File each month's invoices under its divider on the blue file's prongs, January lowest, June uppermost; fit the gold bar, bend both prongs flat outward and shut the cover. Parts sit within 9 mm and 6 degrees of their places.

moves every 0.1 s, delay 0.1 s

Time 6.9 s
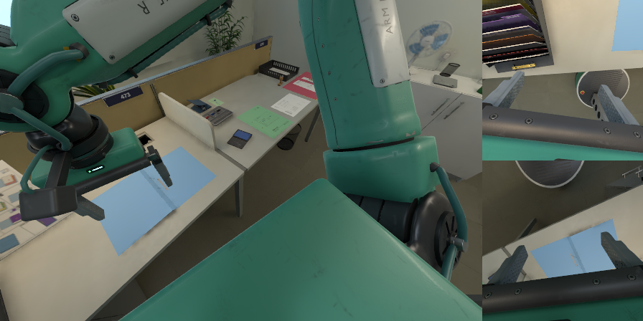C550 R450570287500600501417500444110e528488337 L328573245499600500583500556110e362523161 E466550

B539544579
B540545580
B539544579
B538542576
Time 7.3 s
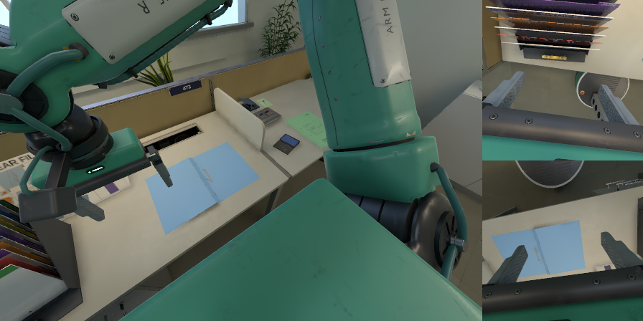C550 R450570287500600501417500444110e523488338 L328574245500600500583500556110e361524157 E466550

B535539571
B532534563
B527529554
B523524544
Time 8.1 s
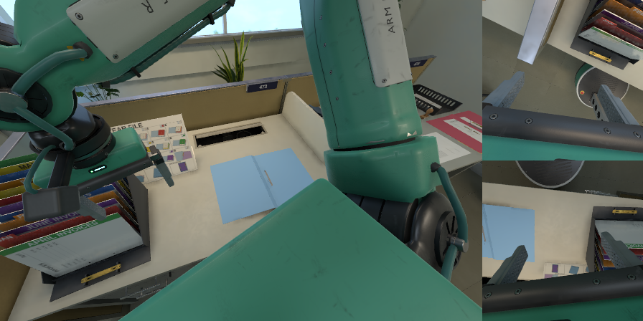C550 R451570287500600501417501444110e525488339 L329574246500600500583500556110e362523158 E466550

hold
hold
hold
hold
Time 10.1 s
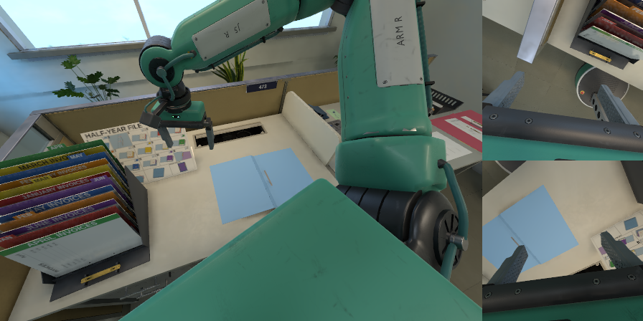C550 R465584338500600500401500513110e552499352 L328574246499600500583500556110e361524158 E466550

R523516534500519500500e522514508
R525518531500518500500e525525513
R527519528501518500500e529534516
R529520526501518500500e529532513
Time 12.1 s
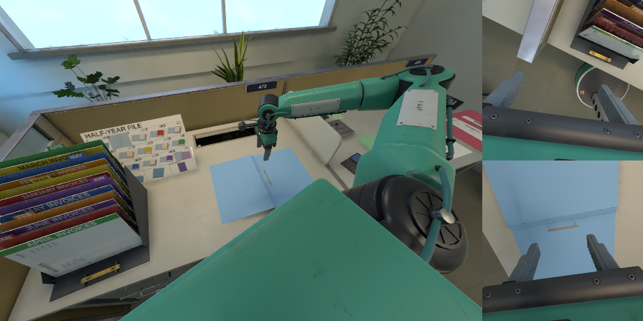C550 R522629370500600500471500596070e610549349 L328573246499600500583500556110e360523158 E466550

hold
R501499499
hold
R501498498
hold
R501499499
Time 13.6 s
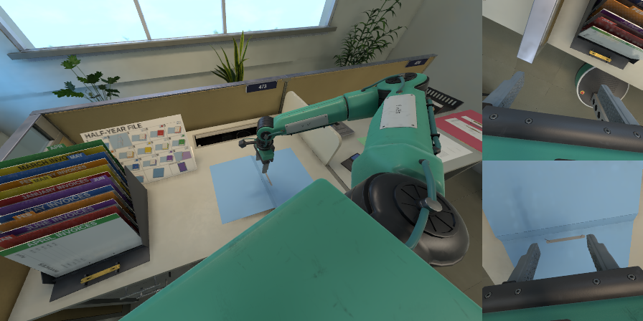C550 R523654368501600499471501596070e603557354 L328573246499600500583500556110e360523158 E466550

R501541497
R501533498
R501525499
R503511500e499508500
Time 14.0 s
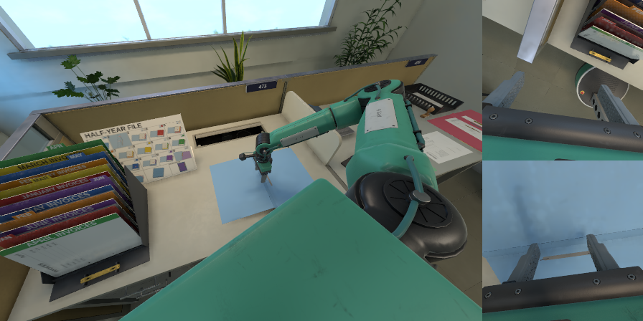C550 R523671368501600499471501596070e598563357 L328573246499600500583500556110e361523158 E466550

R506499501e507507495
R508493502e510501494
R508493502
R508493502
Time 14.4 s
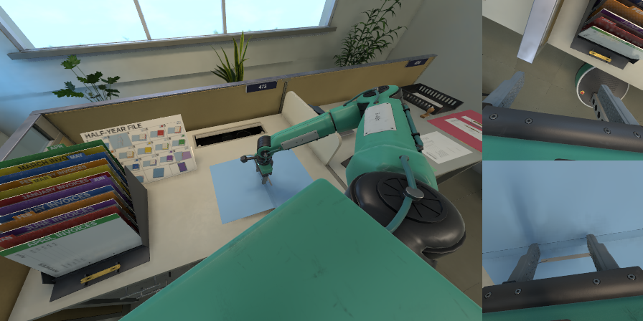C550 R525671368500600500471500596070e601564355 L328574246499600500583500556110e360524158 E466550

R508494501
R508495502
R509495502
R509496502
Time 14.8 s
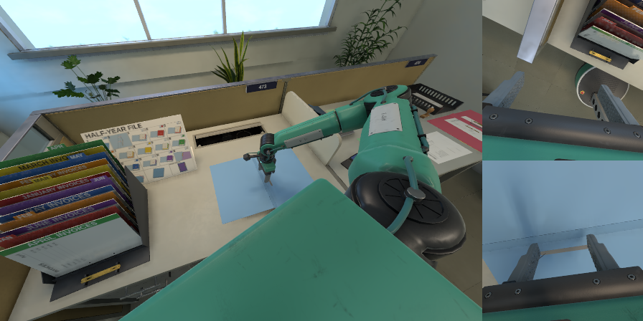C550 R529669369500600500471500596070e605563353 L328574246499600500583500556110e360524158 E466550

R508496501
R508497502
R508498502
R508499502
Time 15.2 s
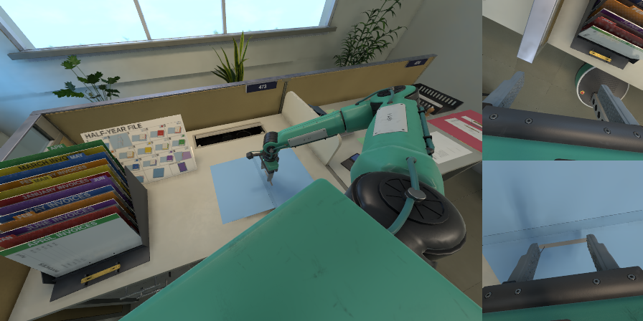C550 R532668370500600500471501596070e607563351 L328574246499600500583500556110e360524158 E466550

R506496501
R500484500
R493469498
R490457497
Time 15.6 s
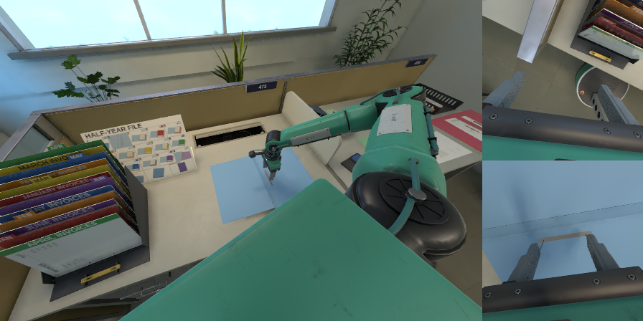C550 R533664371500600500471500596070e610561349 L328574246499600500583500556110e360523158 E466550

R492453496
R496469497
R499488499
hold
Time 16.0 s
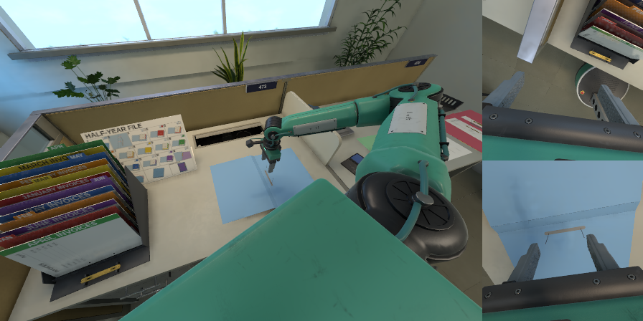C550 R530649370500600500471500596070e612559347 L328574246499600500583500556110e360524158 E466550

hold
hold
hold
R499499499
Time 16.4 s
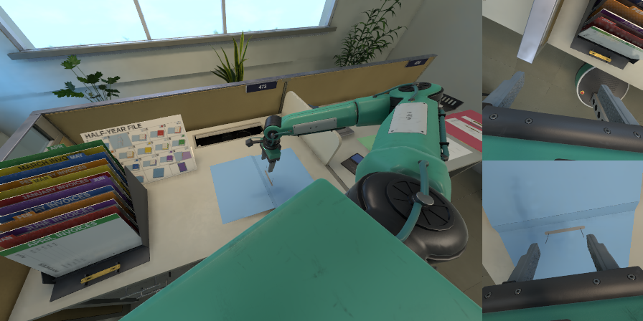C550 R530649370500600500471500596070e612559347 L328574246499600500583500556110e360524158 E466550

R494498501500500501500
R485496504500500502500
R473494506501499504500
R459492507501498506500
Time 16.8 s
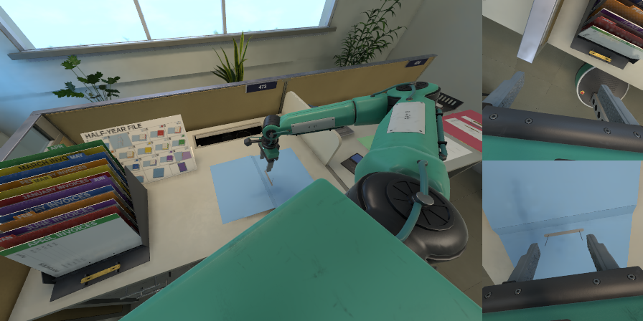C550 R525648371498600500471500596070e608559350 L328574246499600500583500556110e360523158 E466550

R446490506500498508500e469505521
R434487504500498510500e462509523
R424485499499497512500e457514523
R415482492497497515500e452517522
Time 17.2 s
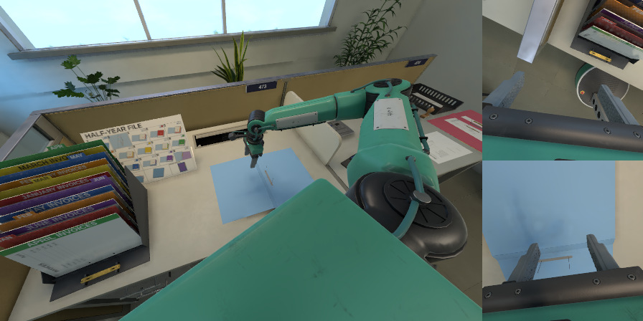C550 R501644373486599500468496595070e593562359 L328574246499600500583500556110e360523158 E466550

R409479485495498516500e448520520
R405475477493498518500e444523517
R404471470491498519500e444529512
R408468464488499519500e445532507
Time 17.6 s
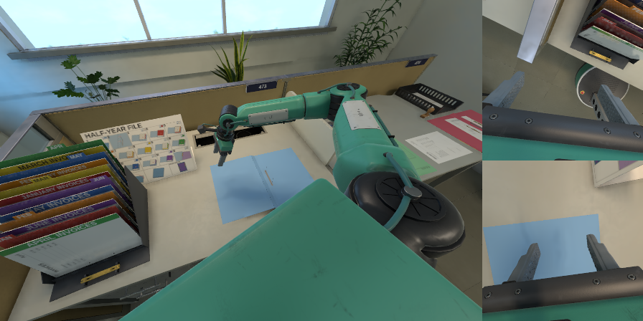C550 R463634367464593491466496594070e571571366 L328573246499600500583500556110e361523158 E466550

R414465461486499519500e446530503
R421463460485500518500e448530499
R431463461485501517500e453532494
R442464464485501515500e459531491
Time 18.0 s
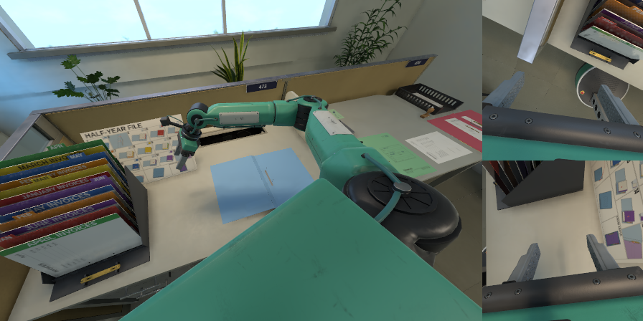C550 R428620351443578473464506593070e550583366 L328573245499600500583500556110e361523157 E466550

R453466470486501513500e464524491
R464471476488501511500e471521491
R474477482490501508500e479516492
R484484488493501506500e485513493
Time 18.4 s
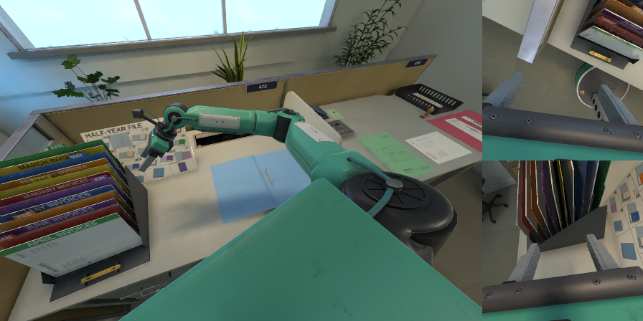C550 R409608339431561460463518591070e537592363 L328574245499600500583500556110e361523158 E466550

R492490494
hold
hold
hold
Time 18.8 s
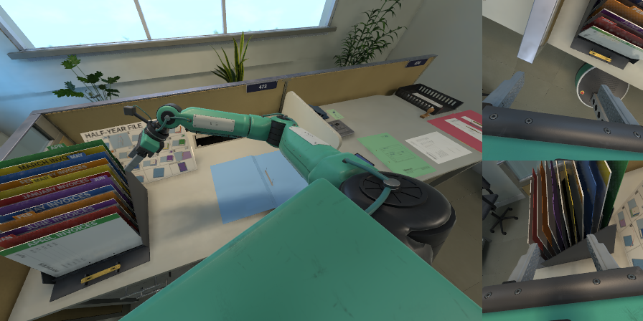C550 R405605337429557458463521591070e535593362 L328574246499600500583500556110e361524158 E466550

hold
hold
R502499500
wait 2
R502500500
hold
R501500499499500500460
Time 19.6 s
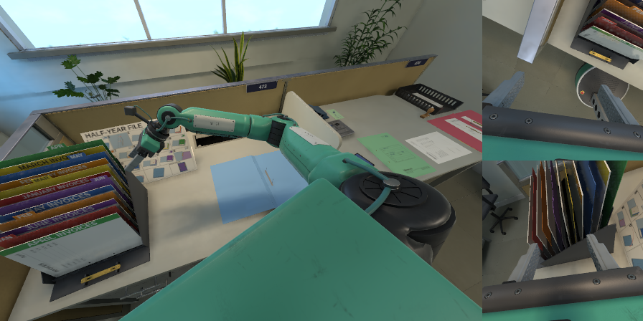C550 R405605337429557458463521591070e536593362 L328574245499600500583500556110e361524158 E466550

R492512494499500501460
R481527489500500501460
R482525489500500500462
R492510495500500500500
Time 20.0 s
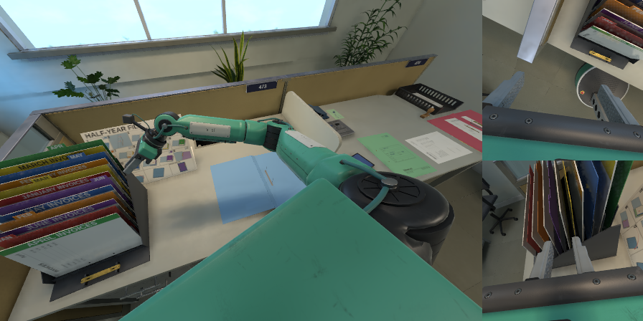C550 R399613334429556458463521590008e531598359 L328574245499600500583500556110e361524158 E466550

hold
hold
hold
hold
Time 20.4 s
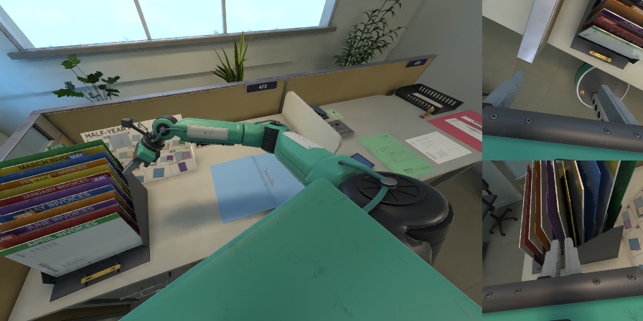C550 R399613334428556458463521591007e530598359 L328573246499600500583500556110e361524158 E466550

hold
hold
R493502496
R485506493
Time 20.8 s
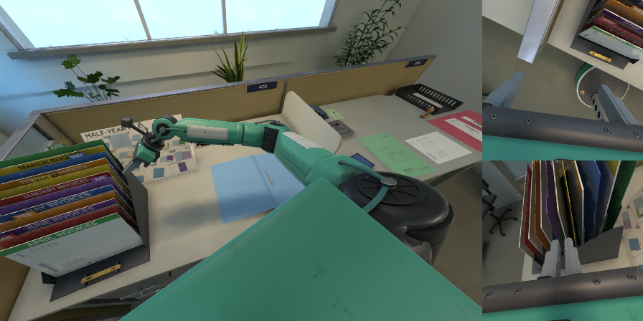C550 R398614333428556458463521591007e529598359 L328574246499600500583500556110e361524158 E466550

R481507490
R481506490
R482505490
R484505491
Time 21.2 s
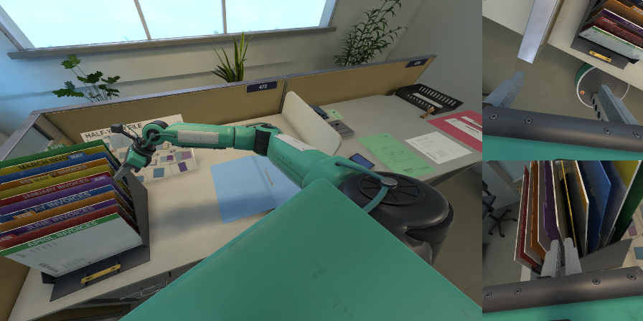C550 R390617330429556458463521590007e521599356 L328574246499600500583500556110e361524158 E466550

R490503494
hold
hold
R503499500500500500492
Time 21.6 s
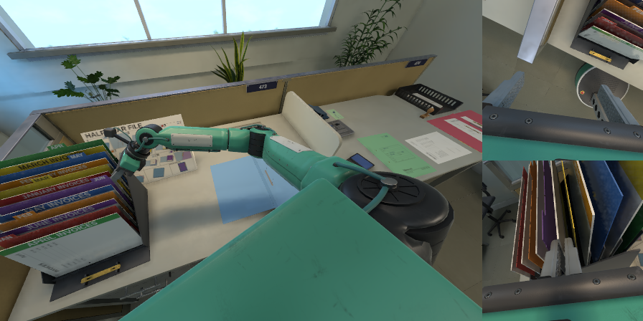C550 R387618328429556458463521590007e518599355 L328574246499600500583500556110e361523158 E466550

hold
hold
R501499499
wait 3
R500476504
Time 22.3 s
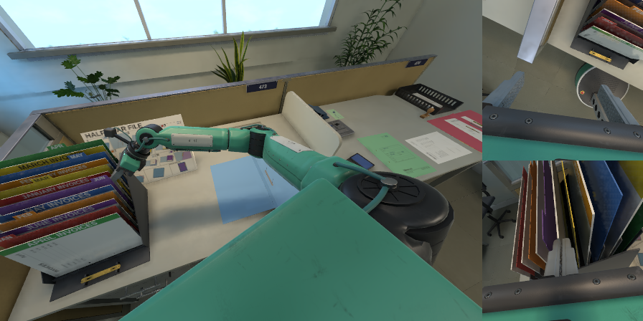C550 R387618328429556458463521591001e518599355 L328574246499600500583500556110e361524158 E466550

R498453509
R496439512
R499444511
R507450513
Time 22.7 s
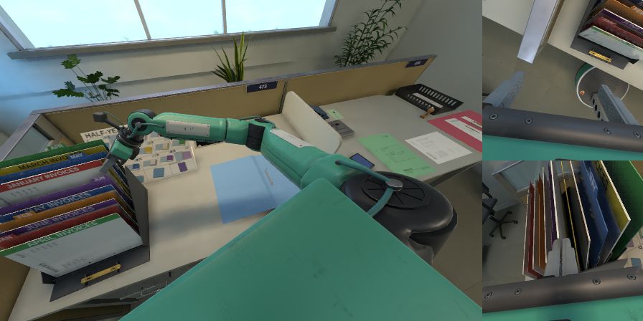C550 R385600332429556458463521591001e515588359 L328574246499600500583500556110e361524158 E466550

R519462515
R534475520500500501500
R547486522
R553492523
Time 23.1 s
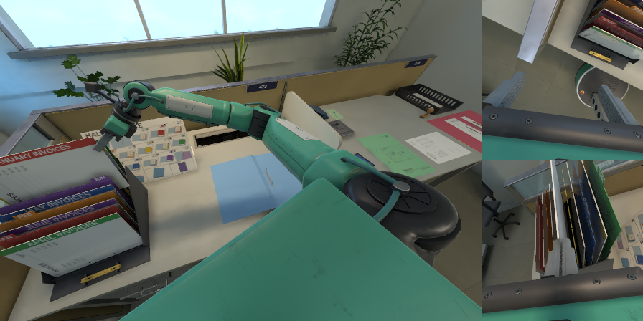C550 R398586340429556458463521591001e526583364 L328574246499600500583500556110e361524158 E466550

R554494522
R554494522
R554494522
R554494522
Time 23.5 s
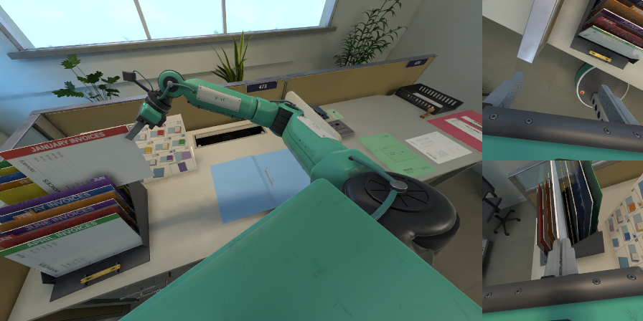C550 R417584348429556458463521591001e546584366 L328574245499600500583500556110e361524157 E466550

R554494523
R555495523
R554495523
R554494522
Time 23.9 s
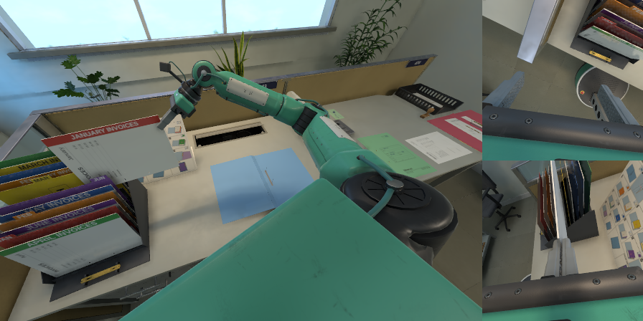C550 R439582358429556458463521591001e566584365 L328574245499600500583500556110e361524157 E466550

R554495522
R554497522499501501500
R553502520497503502500
R552509518494506503500e549497480
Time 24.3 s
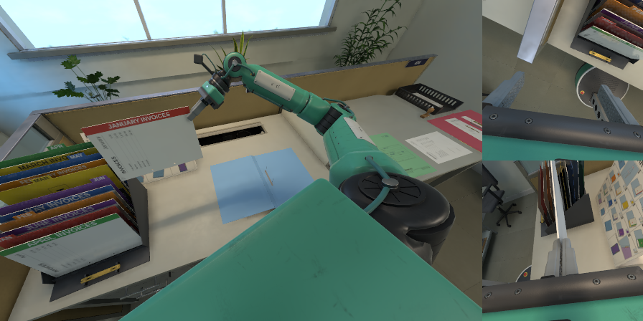C550 R461580367428555458464521591001e585582360 L328574245499600500583500556110e361524157 E466550

R551516515492508504500
R551521513490510504500
R550523512490511504500
R549523512490511504500
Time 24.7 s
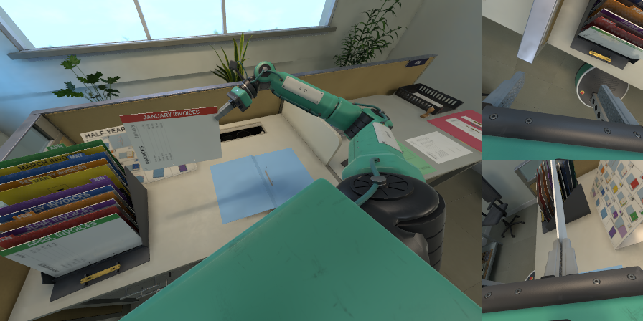C550 R482587373420546462474531591001e607580347 L328573245499600500583500556110e360524157 E466550

R548522510489511505500
R547521506489512505500
R546521503489512505500
R544520499489512504500
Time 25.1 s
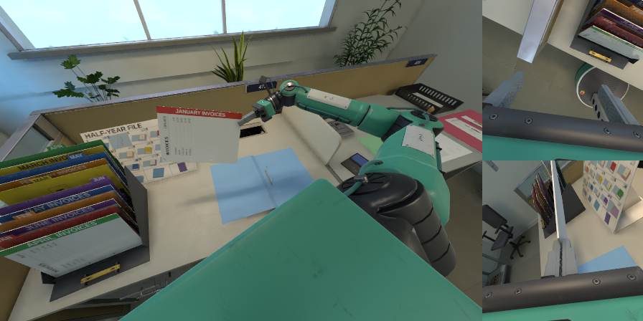C550 R501597377411535470487544589001e624568334 L328573246499600500583500556110e360523158 E466550

R543520496488512504500
R541519492488513505500
R539518490488513505500e509461485
R538517486487513505500
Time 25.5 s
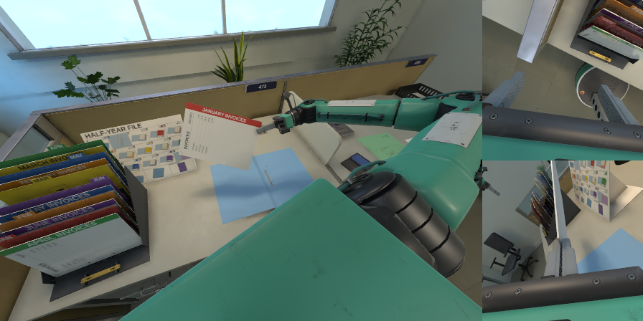C550 R519606375405524482499558582001e631549327 L328573246499600500583500556110e360523158 E466550

R538516484487513506500
R538517482487513506500
R537517483487513506500
R537517483487513505500
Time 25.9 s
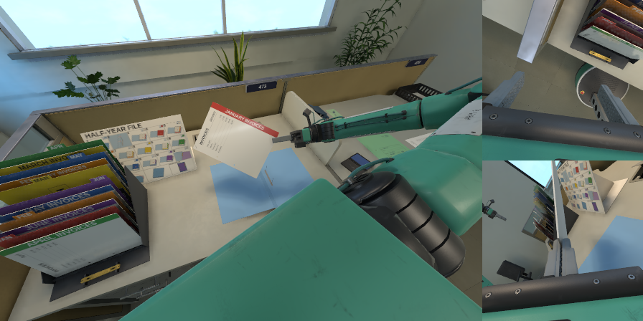C550 R534613369401514498509572568001e632538322 L328573246499600500583500556110e360523158 E466550

R537517482487514505500
R537517482487514506500
R537518482487513506500
R538518483487513506500
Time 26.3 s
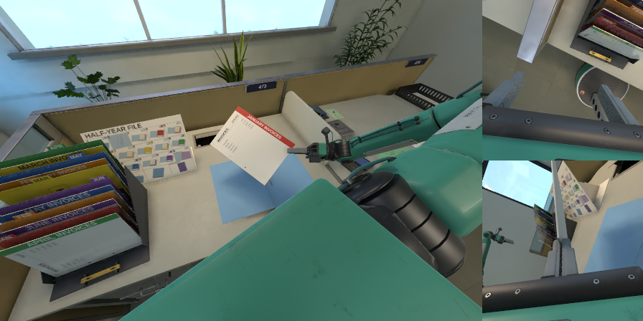C550 R550620363402507517515585551001e632535320 L328573246499600500583500556110e360523158 E466550

R538518483487513506500
R538519483487513506500
R538519483488513505500
R538518483488513505500
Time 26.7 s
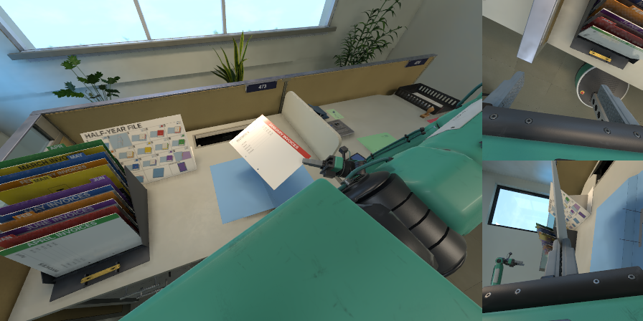C550 R566628356406504535515594530001e632537321 L328573246499600500583500556110e360523158 E466550

R538518482487513506500
R538519482487514506500
R537520484488514506500
R531522488489512505500
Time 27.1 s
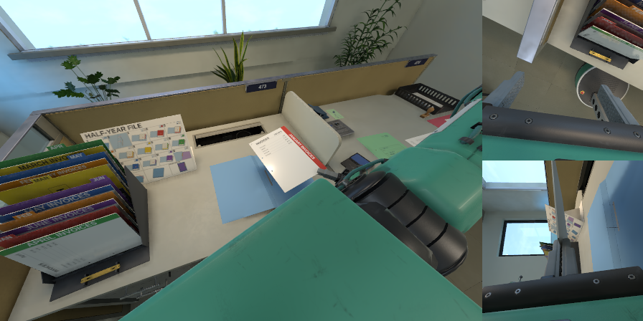C550 R584638348416506555511599507001e632543323 L328573246499600500583500556110e360523158 E466550

R522526494491509505500
R504532507494506503500
R489536517
R488524514
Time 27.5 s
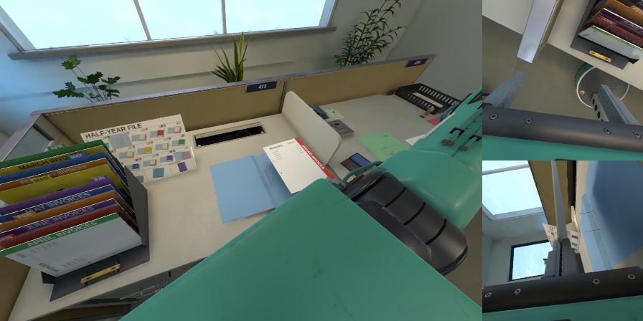C550 R588649350422508562507600497001e632555325 L328573246499600500583500556110e360523158 E466550

R495509505500500501500
hold
hold
hold
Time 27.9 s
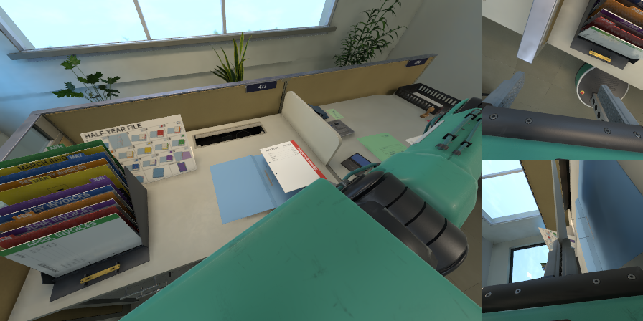C550 R586653352422508562507600496001e632557325 L328573246499600500583500556110e360523158 E466550

hold
R499499499
hold
hold
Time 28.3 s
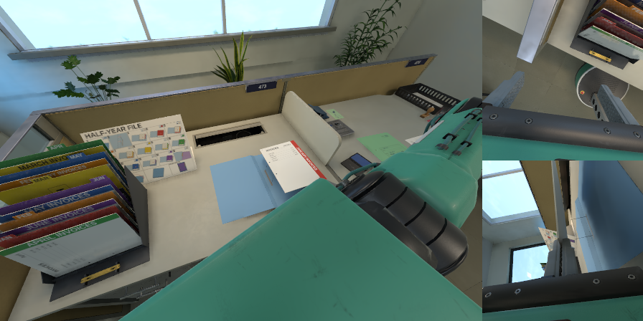C550 R586653352422508562507600496001e632557325 L328573246499600500583500556110e360523158 E466550

hold
R494503498503500500500
R490507497505500500500
R492509497
R497510498
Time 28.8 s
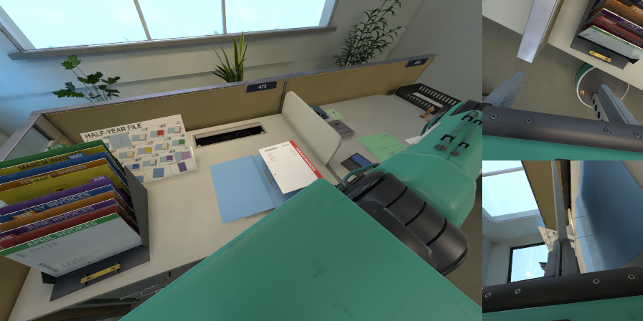C550 R583655351422506562507600500001e631561326 L328573246499600500583500556110e360523158 E466550

R500510499
R500510499
R500510499
R500510499
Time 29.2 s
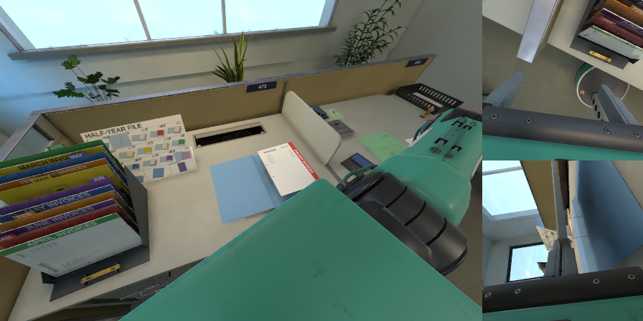C550 R583660351422506562507600500001e631566326 L328573246499600500583500556110e360523158 E466550

R500506499497500500500
R499501498492501500500
R499498499490501500500
R500498500491501500500
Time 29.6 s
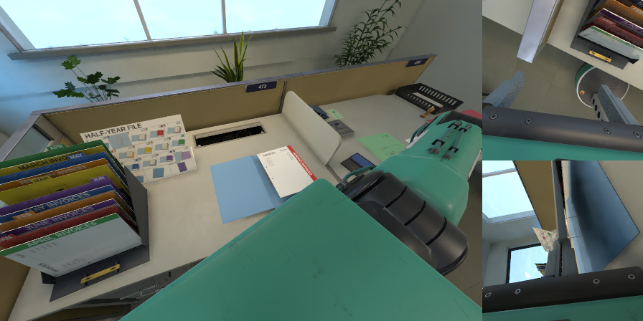C550 R583663351422511562508599492001e631564326 L328573246499600500583500556110e360523158 E466550

R500499500495501500500
R501499500498500499529
hold
R500499499
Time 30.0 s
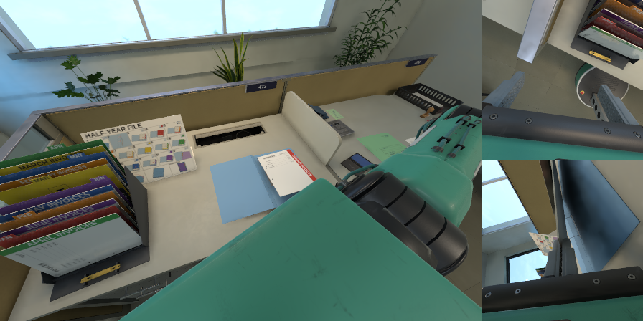C550 R583662351423516561509598485016e631561326 L328573246499600500583500556110e360523158 E466550

hold
R500500499500500500500
R500504499496500494500
R500509499492499488500
